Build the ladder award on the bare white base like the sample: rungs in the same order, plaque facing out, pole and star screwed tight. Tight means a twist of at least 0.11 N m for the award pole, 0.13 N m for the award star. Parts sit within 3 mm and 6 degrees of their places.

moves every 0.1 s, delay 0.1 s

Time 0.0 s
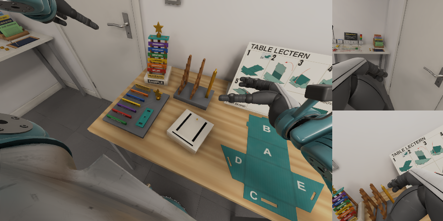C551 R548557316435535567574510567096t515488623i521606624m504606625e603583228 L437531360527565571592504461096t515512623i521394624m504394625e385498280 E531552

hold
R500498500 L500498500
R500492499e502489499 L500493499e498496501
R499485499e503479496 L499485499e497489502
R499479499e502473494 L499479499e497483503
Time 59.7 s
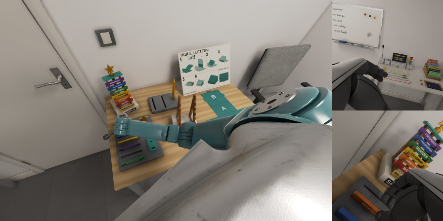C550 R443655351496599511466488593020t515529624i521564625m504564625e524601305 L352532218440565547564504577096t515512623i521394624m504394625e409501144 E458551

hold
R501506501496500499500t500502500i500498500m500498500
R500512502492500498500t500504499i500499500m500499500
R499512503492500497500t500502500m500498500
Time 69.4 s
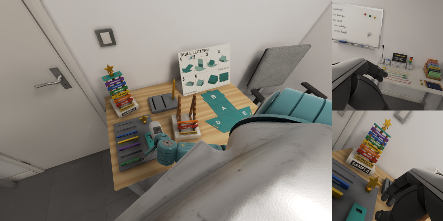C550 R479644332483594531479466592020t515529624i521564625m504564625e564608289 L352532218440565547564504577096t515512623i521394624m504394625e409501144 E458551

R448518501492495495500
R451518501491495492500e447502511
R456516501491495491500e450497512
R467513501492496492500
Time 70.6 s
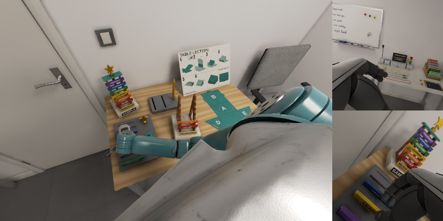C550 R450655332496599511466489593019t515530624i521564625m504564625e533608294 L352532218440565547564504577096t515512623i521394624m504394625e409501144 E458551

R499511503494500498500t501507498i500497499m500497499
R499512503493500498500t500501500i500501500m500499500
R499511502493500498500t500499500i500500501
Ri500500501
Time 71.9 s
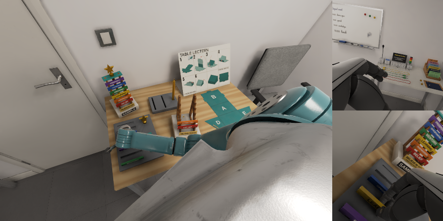C550 R449660333499600500466499594005t515535626i521555627m504555627e530607296 L352532218440565547564504577096t515512623i521394624m504394625e409501144 E458551

Rt501512495i499494496m500498497
Rt501512496m500497498
hold
hold
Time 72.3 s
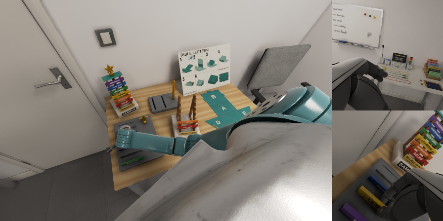C550 R449660333500600500466500594003t515537624i521555625m504556625e530607296 L352532218440565547564504577096t515512623i521394624m504394625e409501144 E458551

R500491500
R501482500
R507479500502501502500e512500507
R515480499505502505500e523502505
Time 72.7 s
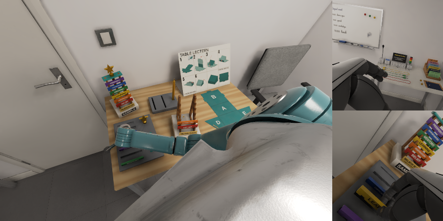C550 R450655333499600501466499594003t515537624i521555625m504556625e533607297 L352532218440565547564504577096t515512623i521394624m504394625e409501144 E458551

R525483498509503508500e536505498
R533486497512504511500
R540486496513505512500
R546484497513505512500
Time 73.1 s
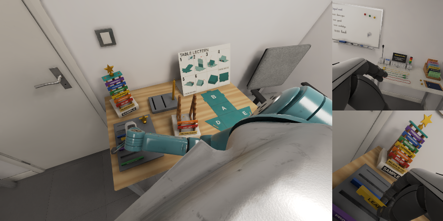C550 R461648333486598515472481594003t515537624i521555625m504556625e551609294 L352532218440565547564504577096t515512623i521394624m504394625e409501144 E458551

R550484500511505508500
R553485502508505503500e551488496
R554486504505506499500e546484500
R554487506502506496500e542481502
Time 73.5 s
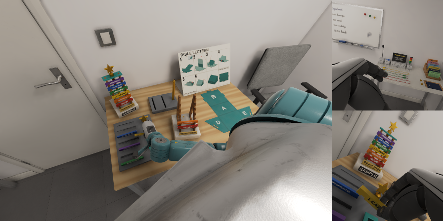C550 R482641333479593530481466592003t515537624i521555625m504556625e573604291 L352532218440565547564504577096t515512623i521394624m504394625e409501144 E458551

R554488506501506494500e540479503
R554488506501506494500e539475504
R554486507500505494500e540470507
R553483507499505495500e540463510
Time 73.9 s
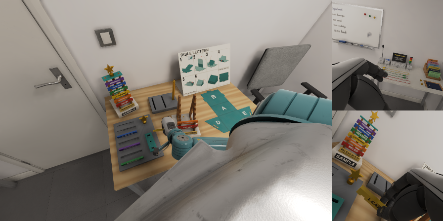C550 R506636335488594533486466593003t515537624i521555625m504556625e591593293 L352532218440564547564504577096t515512623i521394624m504394625e409501144 E458551

R552481508497504496500e539454516
R549480511495503496500e535445523
R536487521491502495500e522445534
R522496531487501496500e508451537
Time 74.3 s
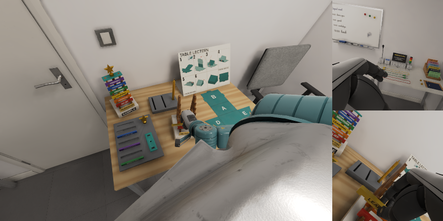C550 R527628339495596527489472595003t515537624i521555625m504556625e605571303 L352532218440564547564504577096t515512623i521394624m504394625e409501144 E458551

R510502530488501497500e500468528
R502504521491501499500
R499502512495501499500
R499501506
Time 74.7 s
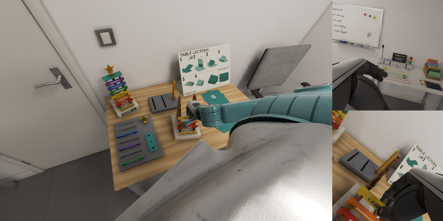C550 R531629349498599512489488599003t515537624i521555625m504556625e605562312 L352532218440565547564504577096t515512623i521394624m504394625e409501144 E458551

hold
hold
hold
hold
hold
